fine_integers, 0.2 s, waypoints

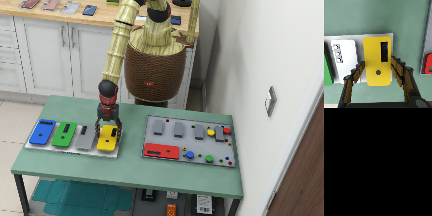R 655 -118 55, 0 0 -100, -8 100 0, 81. Base. Camera 1853 208 1220, -78 -6 -62, -14 99 9
65500,-11797,5549,1292,-31371,1,8148,0,0,0

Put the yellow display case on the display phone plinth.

65621,-11812,4759,1294,-31393,11,7774,6,0,-1
